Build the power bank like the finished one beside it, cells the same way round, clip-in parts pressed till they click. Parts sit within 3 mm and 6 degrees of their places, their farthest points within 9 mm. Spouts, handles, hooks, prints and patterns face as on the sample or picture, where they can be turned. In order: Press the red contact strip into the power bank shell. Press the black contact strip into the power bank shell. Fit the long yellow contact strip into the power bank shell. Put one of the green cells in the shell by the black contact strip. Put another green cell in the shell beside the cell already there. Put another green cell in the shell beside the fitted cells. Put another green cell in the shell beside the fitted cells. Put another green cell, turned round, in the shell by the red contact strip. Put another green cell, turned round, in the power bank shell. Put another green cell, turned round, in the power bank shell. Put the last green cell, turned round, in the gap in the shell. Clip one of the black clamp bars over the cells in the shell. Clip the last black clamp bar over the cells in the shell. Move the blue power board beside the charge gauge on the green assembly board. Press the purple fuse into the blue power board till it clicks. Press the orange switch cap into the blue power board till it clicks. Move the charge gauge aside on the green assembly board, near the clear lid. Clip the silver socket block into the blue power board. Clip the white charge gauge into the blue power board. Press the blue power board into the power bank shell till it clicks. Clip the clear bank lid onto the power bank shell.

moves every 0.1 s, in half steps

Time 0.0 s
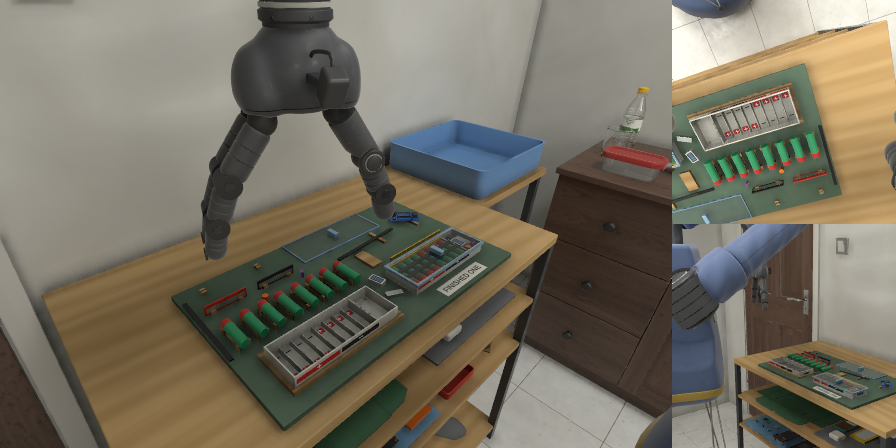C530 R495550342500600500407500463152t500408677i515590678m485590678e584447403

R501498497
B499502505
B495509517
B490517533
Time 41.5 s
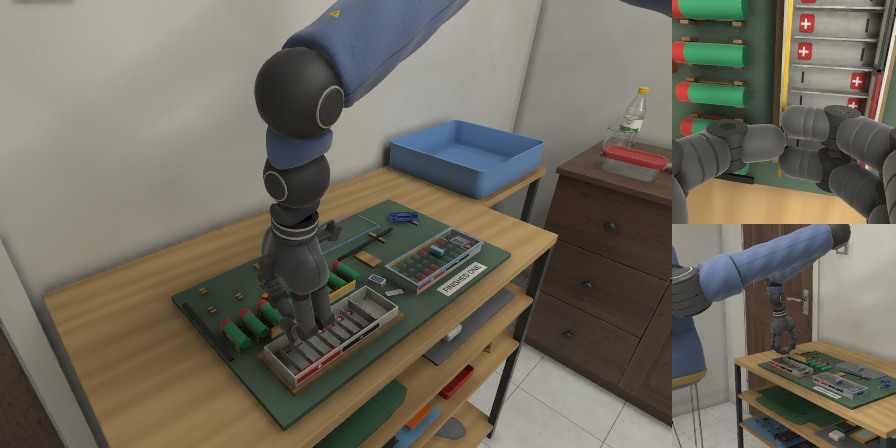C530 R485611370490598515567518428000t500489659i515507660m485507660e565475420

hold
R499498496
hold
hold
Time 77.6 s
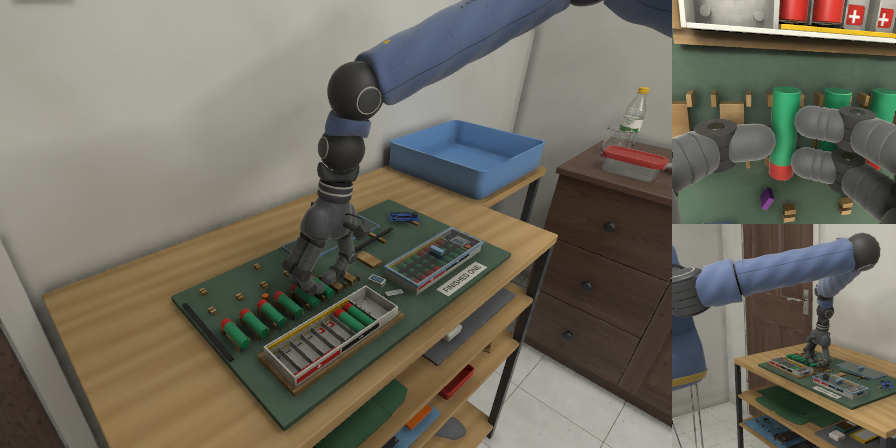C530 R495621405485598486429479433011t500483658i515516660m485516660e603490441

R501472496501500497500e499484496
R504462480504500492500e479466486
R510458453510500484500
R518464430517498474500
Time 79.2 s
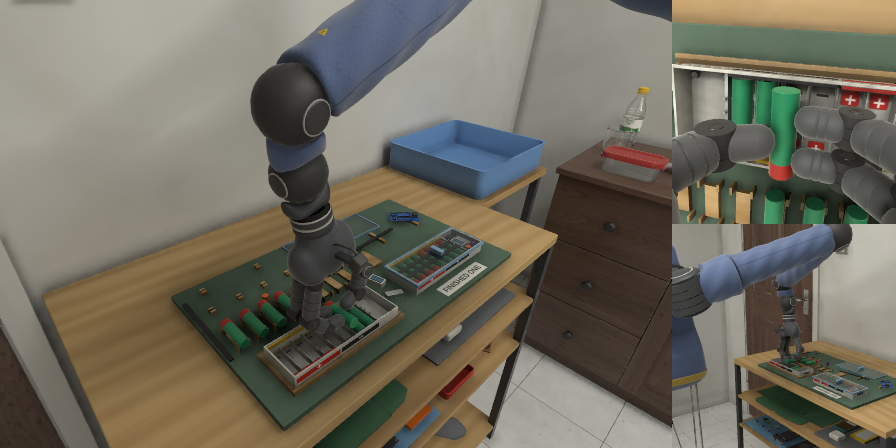C530 R505615378521597508430521432011t500482658i515516660m485516660e566477421

R499514496
R499514498
R498506501
R497504499501500502500
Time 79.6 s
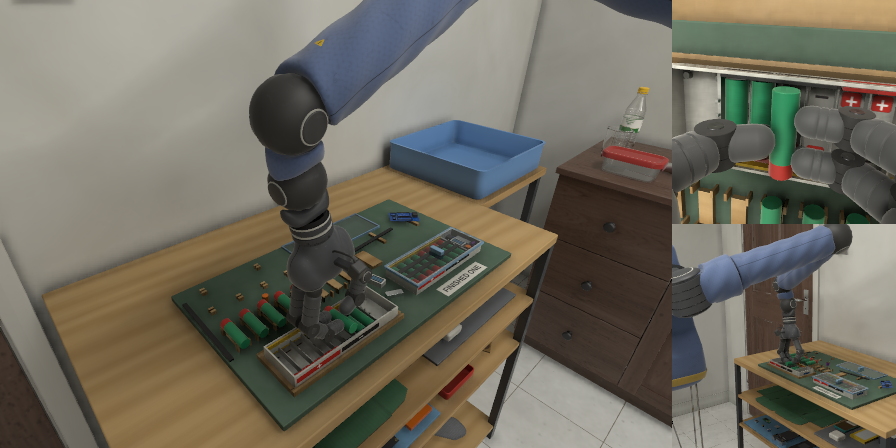C530 R504618378521597508430521432011t500482658i515516660m485516660e565479421

R499506496503500503500
R503508495506498506500
R503510495509498508500
R503510495509500508500
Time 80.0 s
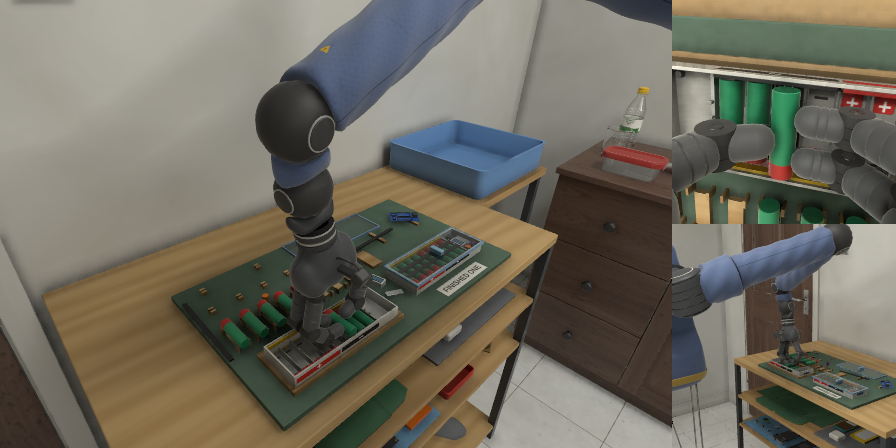C530 R504620378517598512429521432011t500482658i515516660m485516660e564479421

R503506495
R501502497503500503500
hold
hold
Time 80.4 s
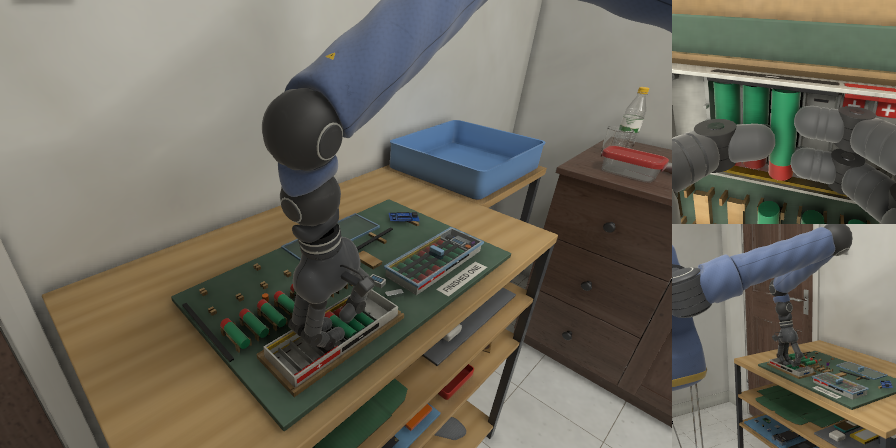C530 R505621378515598515429521433011t500482658i515516660m485516660e564480422

hold
Rt500502499i500498499m500498499
Rt500501500i500499500m500499500
Rt500498500i500502500m500502500
hold
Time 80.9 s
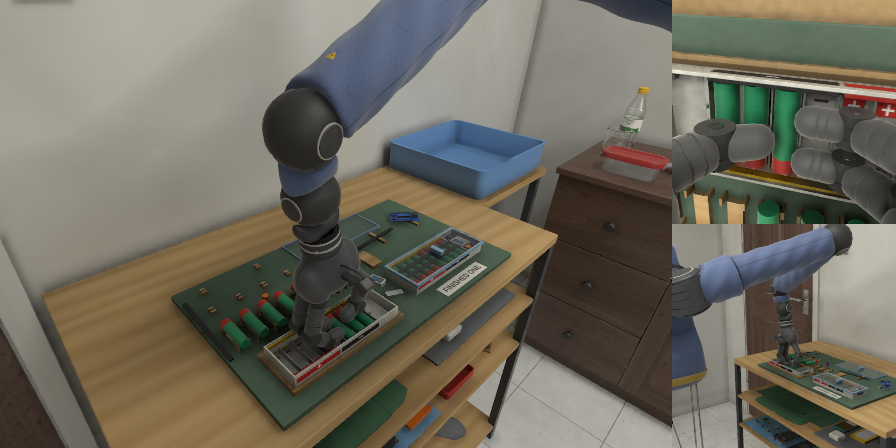C530 R505621378515598515429521433012t500482659i515516660m485516660e564480422

hold
hold
R499496498i500501500m500501500
R499492498
R497482499
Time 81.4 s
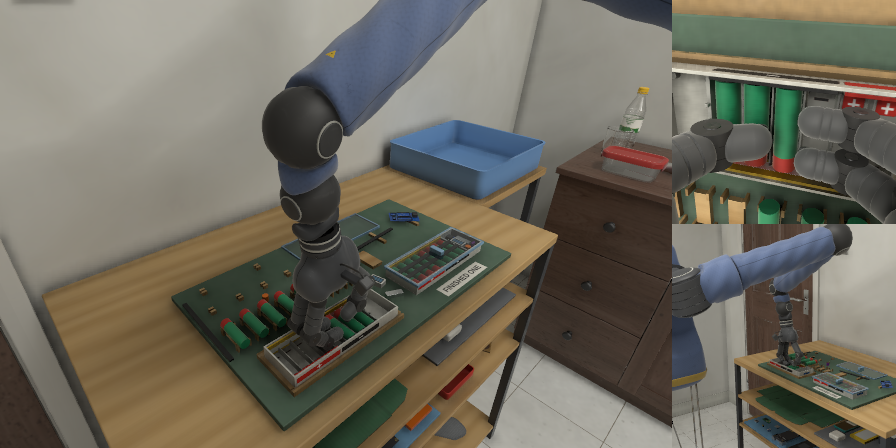C530 R504620378515598515429521433015t500480658i515518660m485518660e564480422

R495468504499500503500e516480503
R484464522490500509500e549484524
R465468551479500521500e597504556
R451482572470500530500e628532575
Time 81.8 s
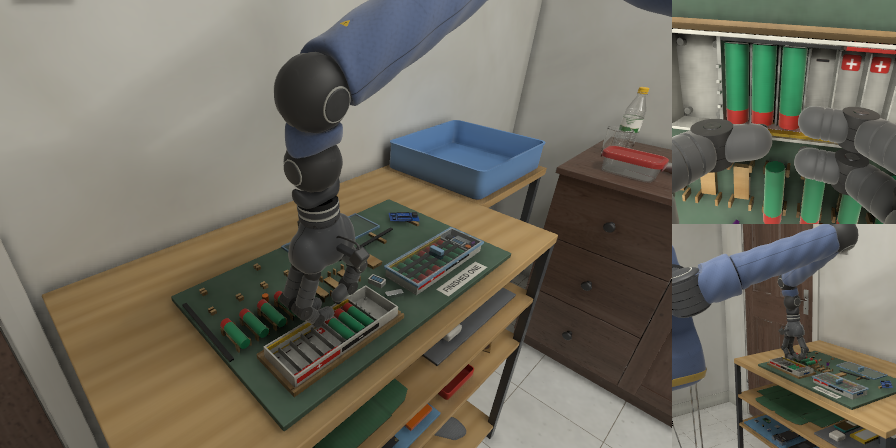C530 R499614385505600505427507432015t500480658i515518660m485518660e574477426

R446492582465500536500e637554577
R449500572470500532500e616558562
R458502555480502523500
R472504532490500514500
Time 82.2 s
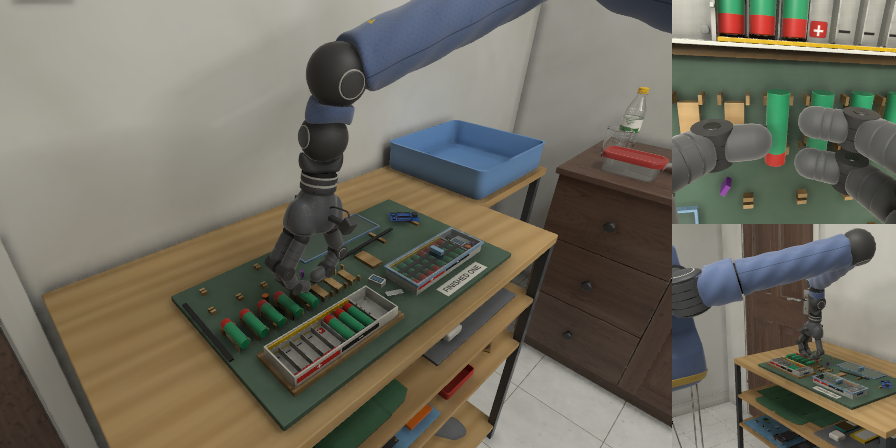C530 R489614398487598487428481433015t500480658i515518660m485518660e595486438

hold
hold
hold
hold
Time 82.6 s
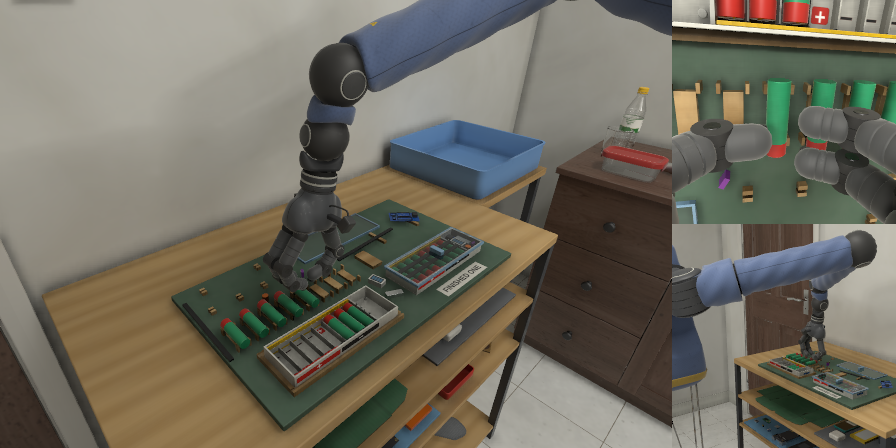C530 R488615399485598486429479433015t500480658i515518660m485518660e598488439

R499512498
R499526498
R501530497
R501522497
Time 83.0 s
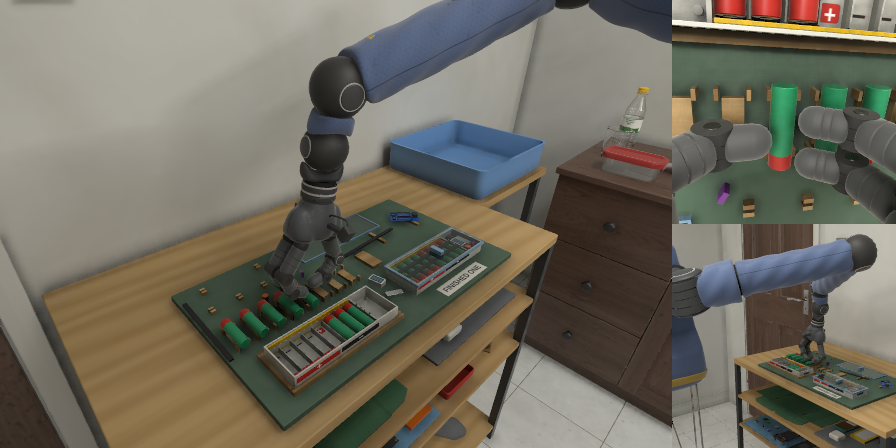C530 R488620399485598486429479433015t500480658i515518660m485518660e597491440

R501514497
R501510496
hold
hold
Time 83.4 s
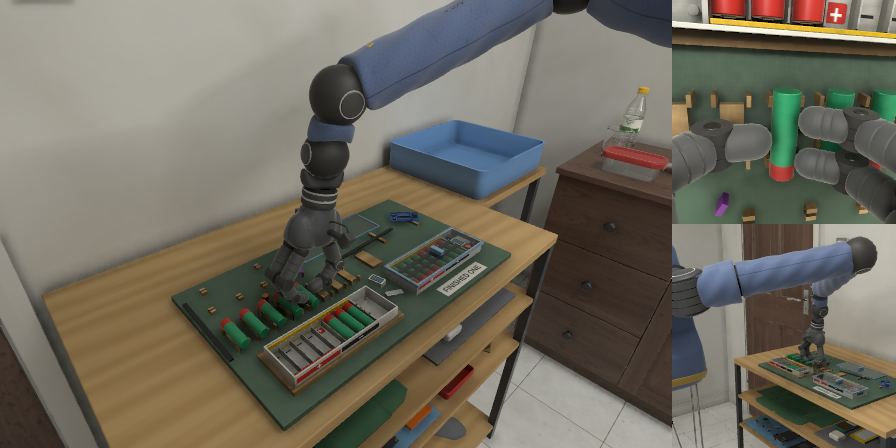C530 R488622399485598486429479433015t500480658i515518660m485518660e596493440

hold
Rt500504500i500496500m500496500
Rt500505500i500495500m500495500
Rt500505500i500495500m500495500
Rt500500499i500499499m500499499
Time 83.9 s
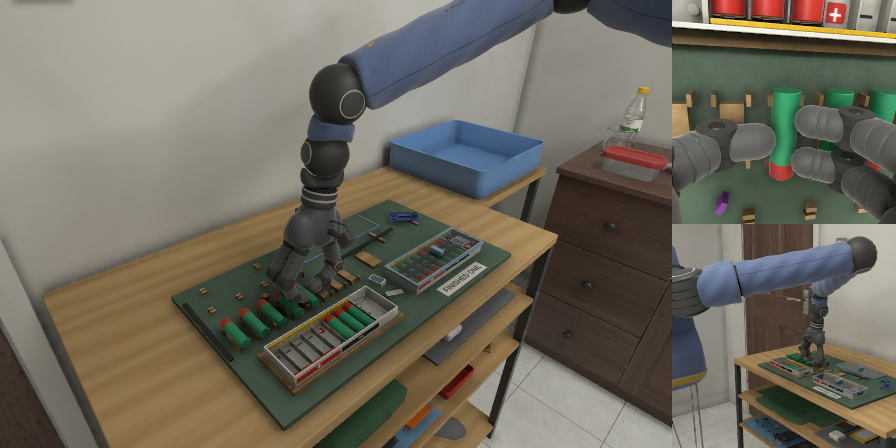C530 R488622399485598486429479433011t500483660i515516661m485516661e596493440

Rt500502498i500498498m500498498
Rt500504497i500497497m500497497
Ri500496498m500496498
R499494498t500505497
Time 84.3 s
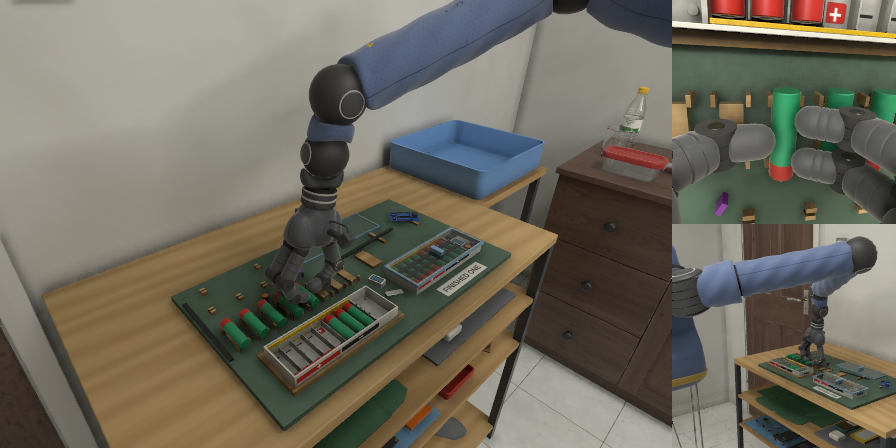C530 R488622399485598486429479433011t500483659i515516660m485516660e596493440

R501488497e499492498
R502472493501500497500
R507458481504500492500
R518456450512500479500
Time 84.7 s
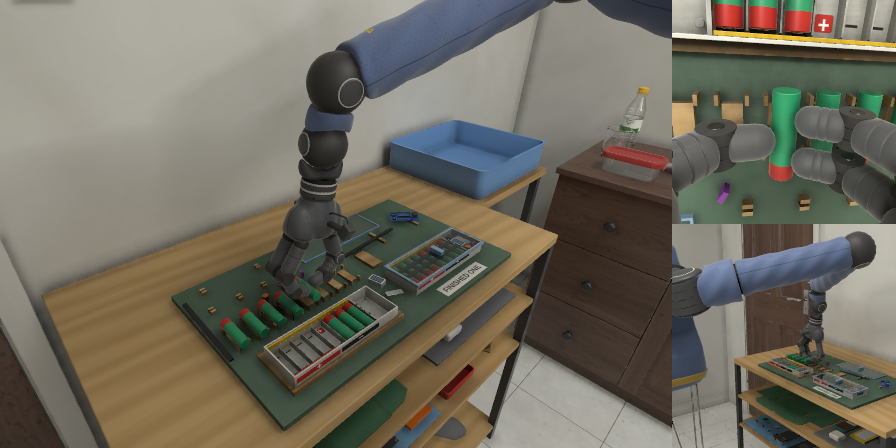C530 R490616397488599488428483433011t500483659i515516660m485516660e595488439

R531464419521498466500
R537478403525498461500
R538488406525498461500
R533502425519498467500e383478427
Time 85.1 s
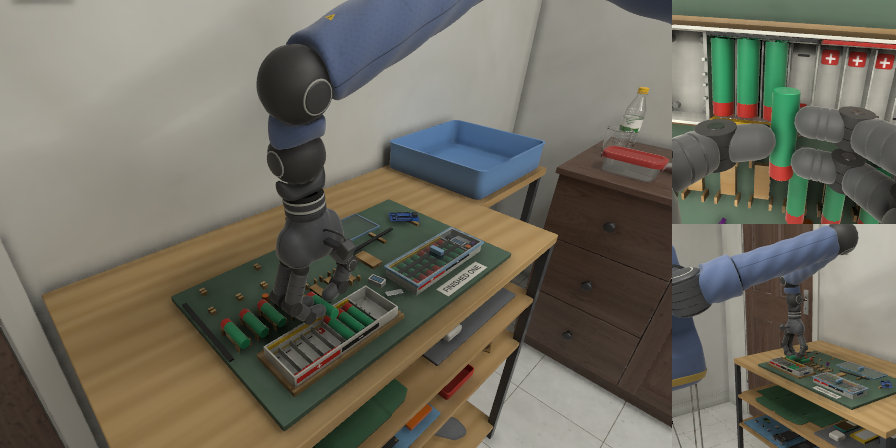C530 R497613381511599503428510431011t500483659i515516660m485516660e572479426

R525512446512498477500e416488445
R516512470507500487500
hold
hold
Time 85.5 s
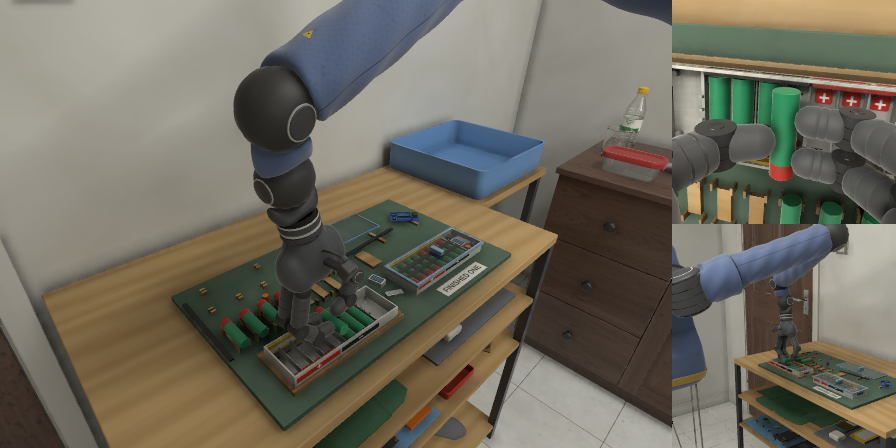C530 R501615374521597509430521432011t500483659i515516660m485516660e561477418

hold
R499498496
hold
hold
R499498496
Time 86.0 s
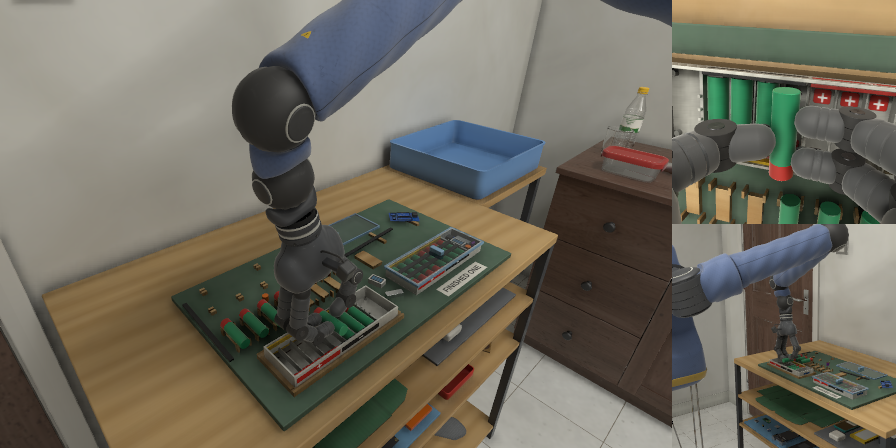C530 R500615374521597508430521432011t500483659i515516660m485516660e561477418

hold
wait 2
R499506496
R499512496
R499512498
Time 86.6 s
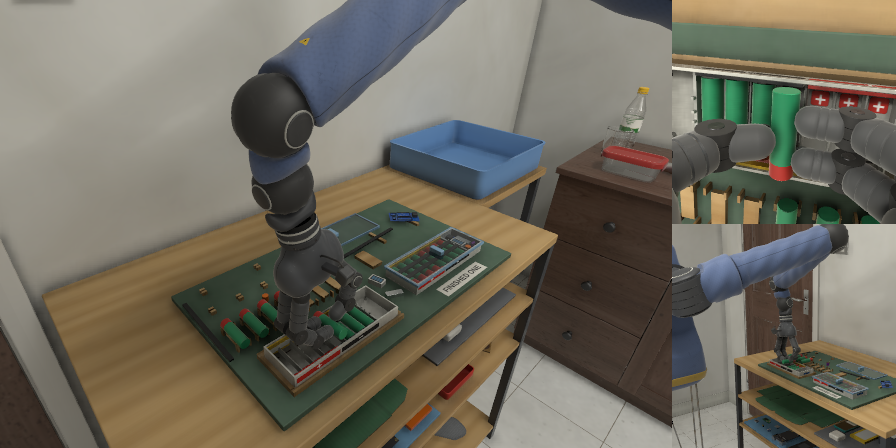C530 R500617374521597508430521432011t500483659i515516660m485516660e560478418

R498506501501500502500
R498506501
R499506498503500503500
R503508495506500506500
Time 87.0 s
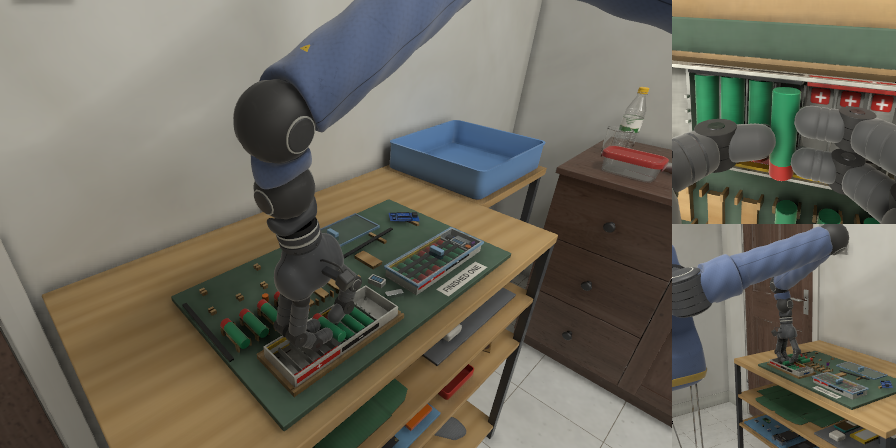C530 R500619374519598510429521432011t500483659i515516660m485516660e560480419

R504510492509500508500
R503510495509500508500
R501506496
R501502497503500503500
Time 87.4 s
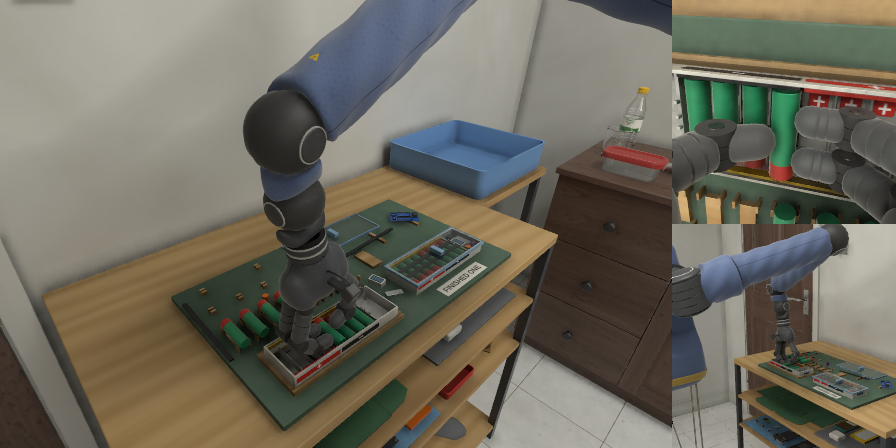C530 R500621374515598514429521433011t500483659i515516660m485516660e559480419

hold
hold
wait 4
R502496499
hold
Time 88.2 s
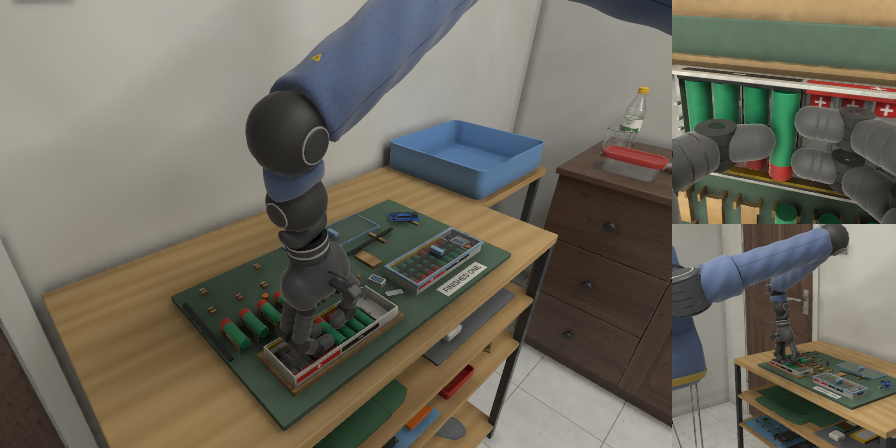C530 R501621374514598514428520433011t500483659i515516660m485516660e560480419

hold
hold
R499498496t500503498i500498499m500498499
Rt500499500i500499500m500499500
Rt500498500i500502500m500502500
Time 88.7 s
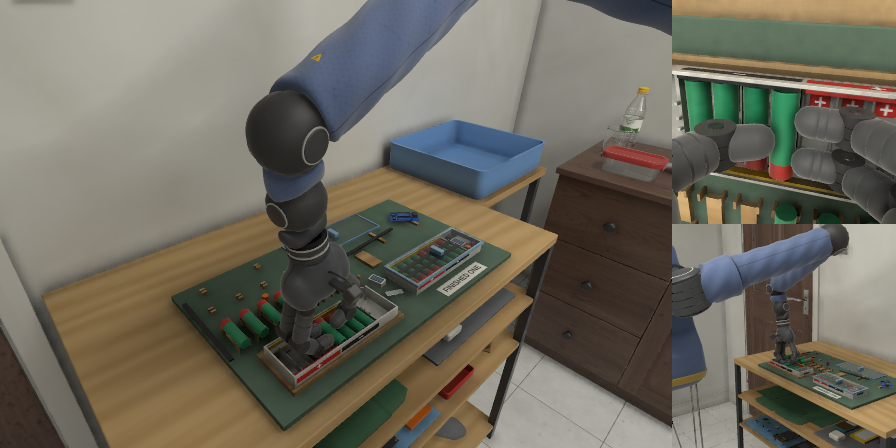C530 R500621374514598514428520433011t500482659i515516660m485516660e560480419

Rt500498500
hold
hold
R499496498
R499492498
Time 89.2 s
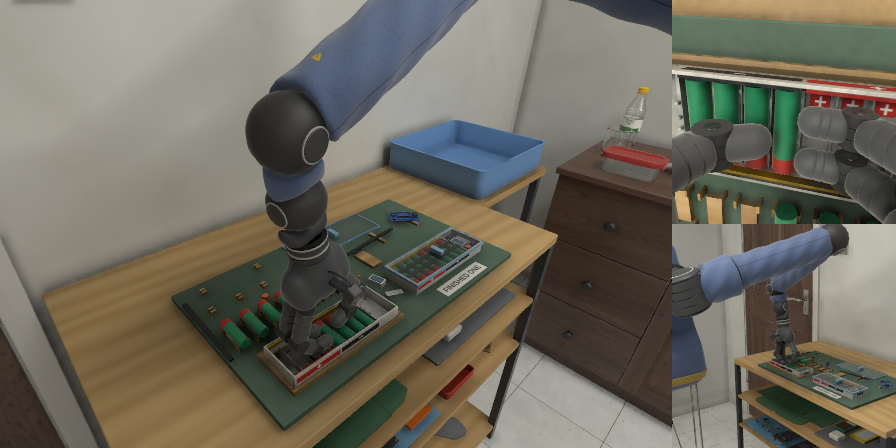C530 R500621374514598514428520433015t500480659i515518660m485518660e560480419

R498482501
R495468504498500501500e513480502
R479464519490500509500e545484524
R455470545480500523500e589506556
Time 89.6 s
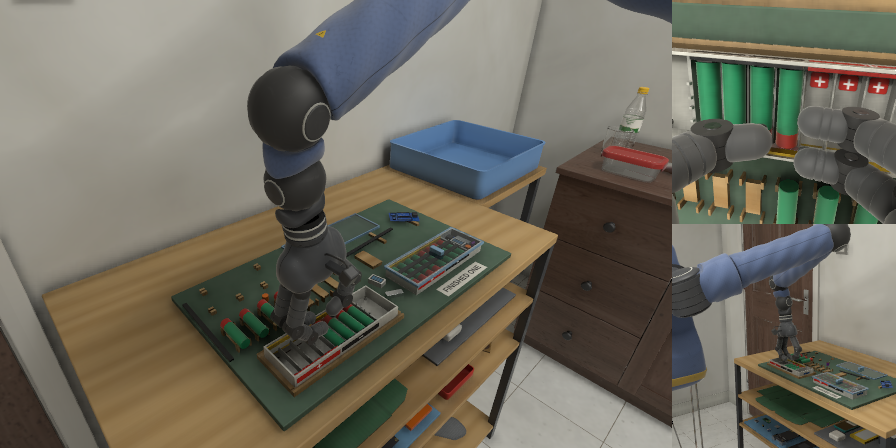C530 R497615377510599510428514432015t500480659i515518660m485518660e564477420

R441482565470500532500e619534578
R435492573465500536500e626554580
R441500565470500532500e604558564
R454504548480500523500e565550541
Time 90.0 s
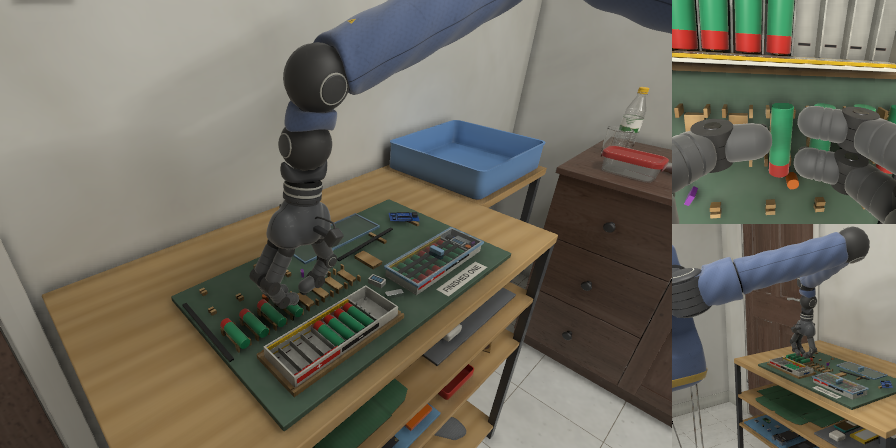C530 R484614390489599489428484432015t500480659i515518660m485518660e586485434

R470502524490500514500e531530520
R486500509
hold
hold
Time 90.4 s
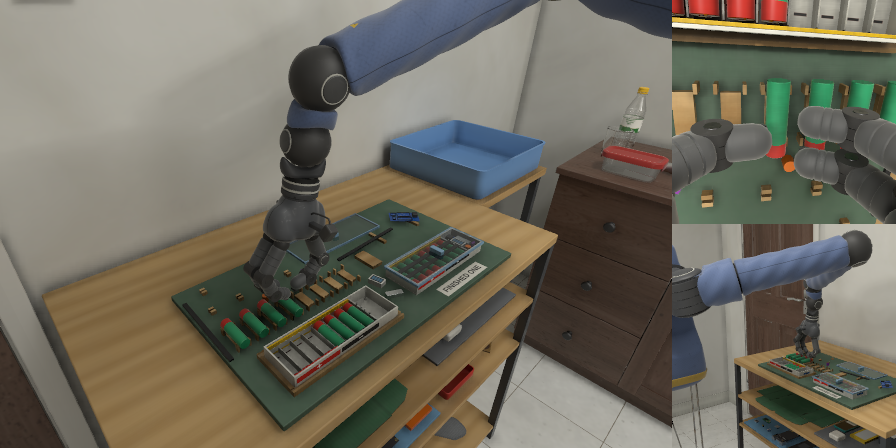C530 R482615392485598486429479433015t500480659i515518660m485518660e590488436

R499512498
R499526498
R499530498
R499522498
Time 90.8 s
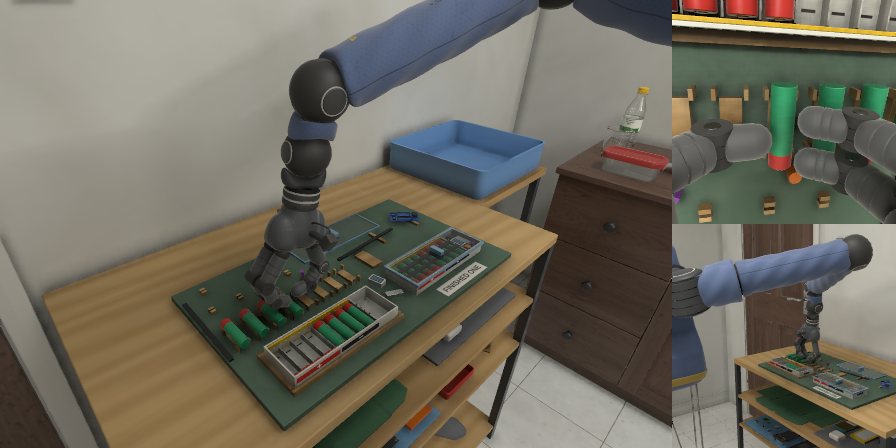C530 R481620393485598486429479433015t500480659i515518660m485518660e589491437

R501514496
R501508496
R499502498
hold
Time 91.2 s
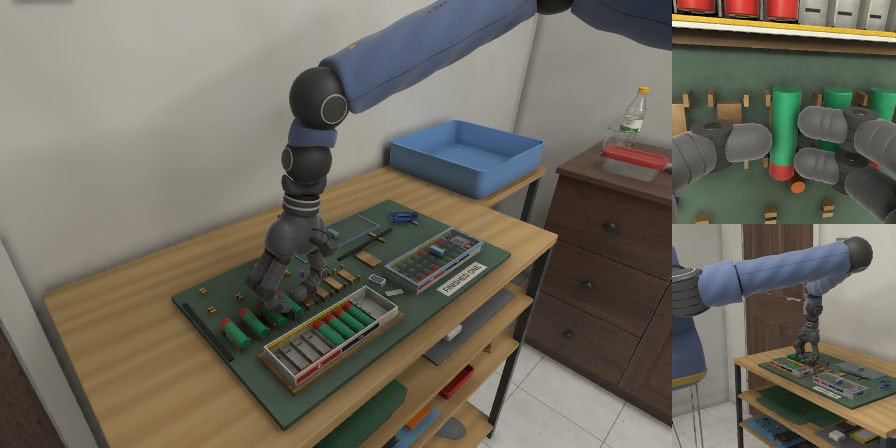C530 R481622393485598486429479433015t500480659i515518660m485518660e588493437

R499498498
hold
Rt500505500i500496500m500496500
Rt500506500i500495500m500495500
Ri500495500m500495500
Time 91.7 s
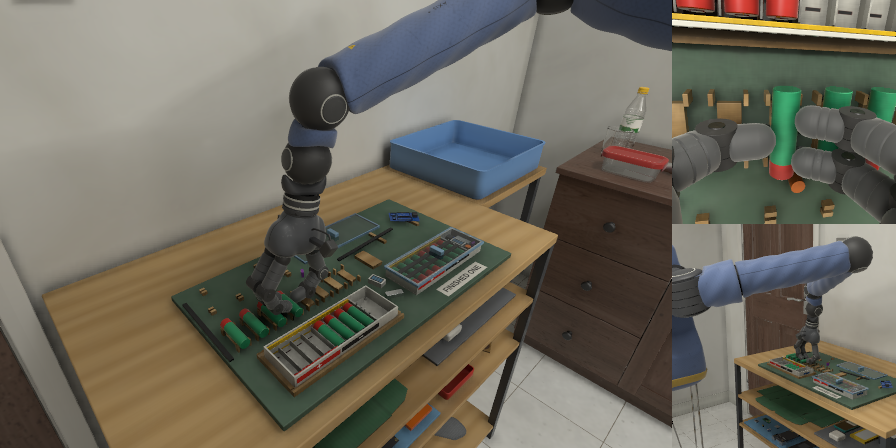C530 R481622393485598486429479433011t500483660i515516661m485516661e588493437

Rt500501499i500499499m500499499
Rt500503497i500498498m500498498
Rt500505495i500497497m500497497
Rt500505496
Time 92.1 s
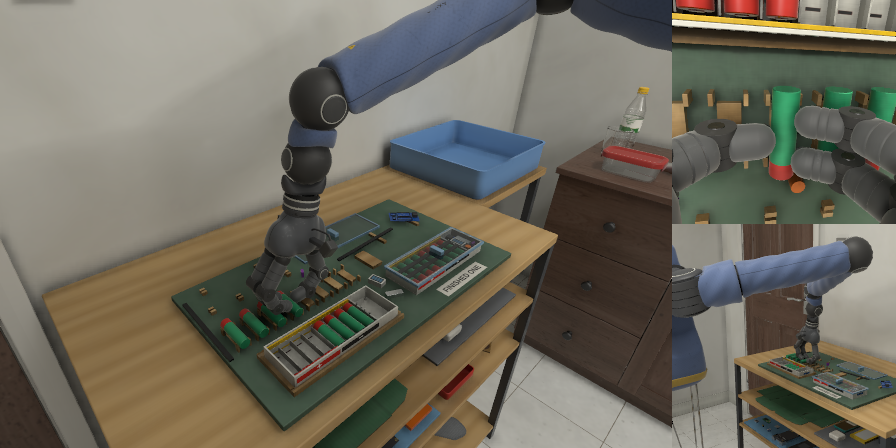C530 R481622393485598486429479433011t500483659i515516660m485516660e588493437

R499494498t500506497i500496498m500496498
R499488496
R501476496502494499500
R501470491503486497500
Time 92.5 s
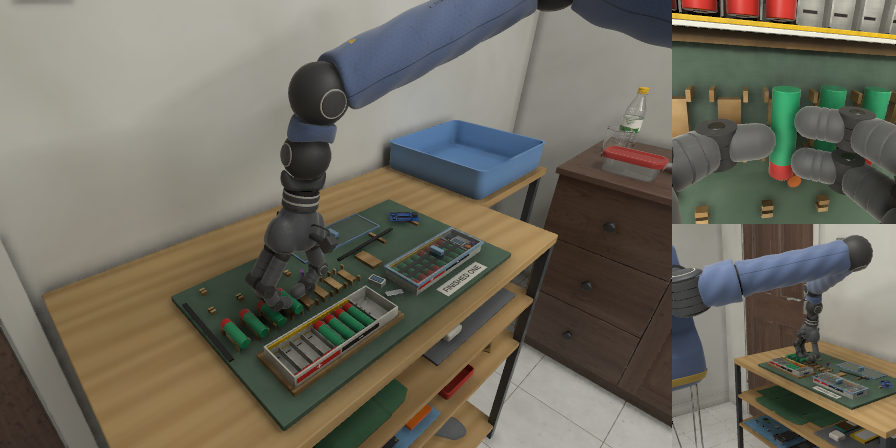C530 R481619392485598486431480431011t500483659i515516660m485516660e588491437

R500468481505464496500e473462481
R499474469509442495500e453454469
R499480465513426496500e441448460
R501488464515418495500e438454456
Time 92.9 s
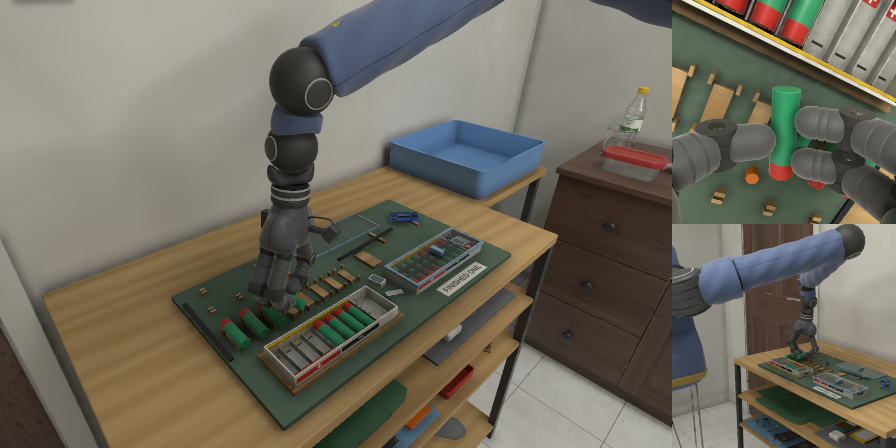C530 R482615387494599489466487407011t500483659i515516660m485516660e580482431

R502490466516416497500e443456457
R503494468515414500500e451456459
R503494470516414503500e461456462
R503494470514414506500e471460467
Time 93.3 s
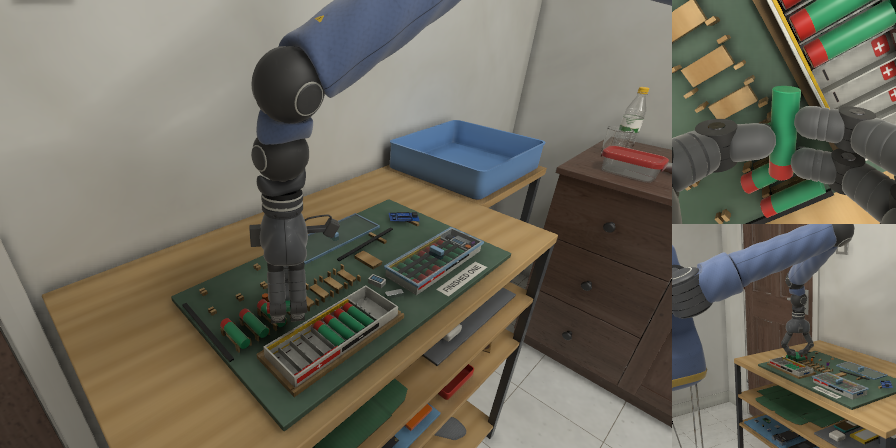C530 R482614381497600498526499404011t500483659i515516660m485516660e571472422

R506496471513416508500e482466474
R504496472511416509500e490470480
R504496474510414512500e500476487
R504496472509414514500e518500511
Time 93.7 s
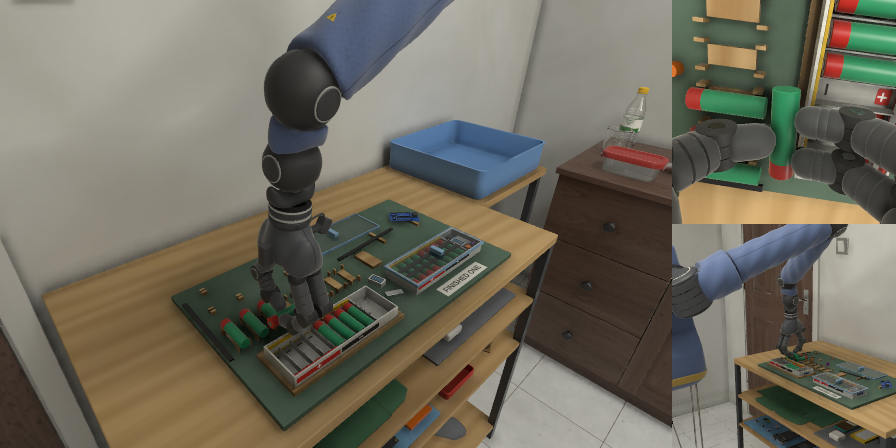C530 R483614376489599502577509437011t500483659i515516660m485516660e568464417

R506498473507414515500e533524532
R504498474503414516500e537522532
R504500474501414516500e537510524
R504498472498416515500e539506524
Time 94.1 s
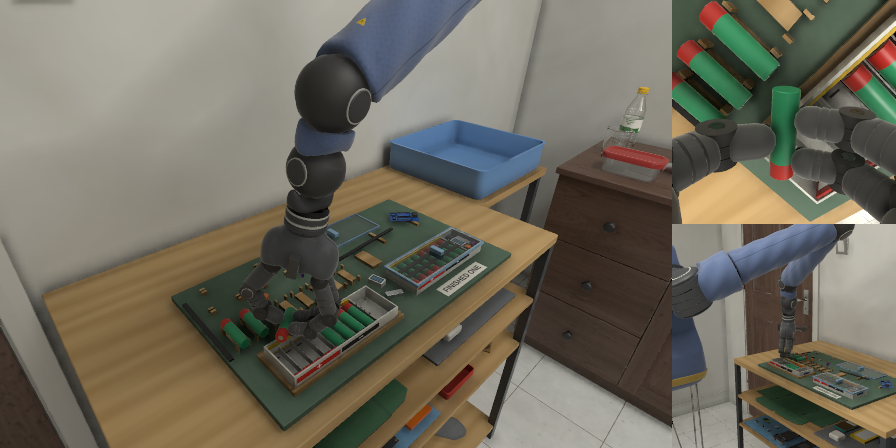C530 R484614370479598495598520494011t500483659i515516660m485516660e575466422

R503498470497416516500e537512524
R503498470492416515500e536520527
R504498467492420513500e537546537
R502498466491428511500e524548530
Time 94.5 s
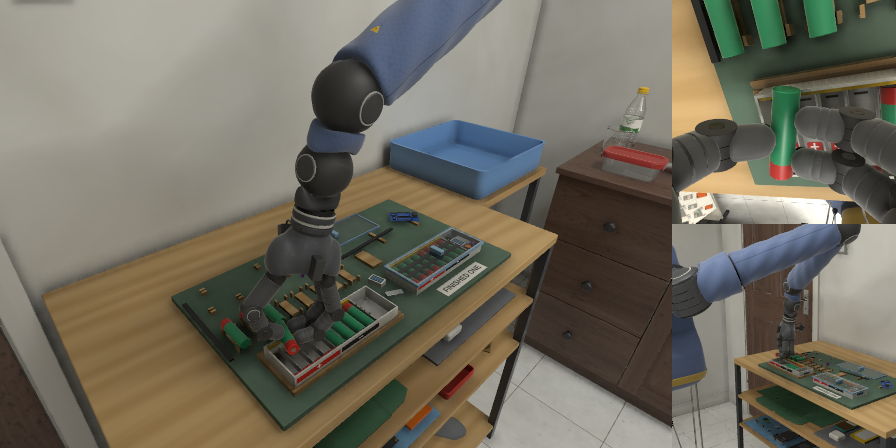C530 R484614363478595478583530547011t500483659i515516660m485516660e581470427

R501502470492448507500
R501504475495468504500
hold
R500498494498496501500
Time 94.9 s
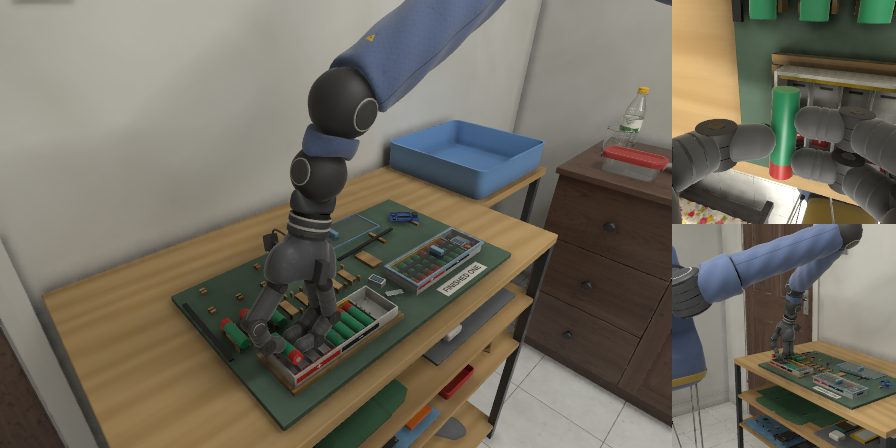C530 R485615359481594471571534562011t500483659i515516660m485516660e581473429

hold
hold
R499506496501500502500t500506495i500496499m500496499
R498514494501498502500
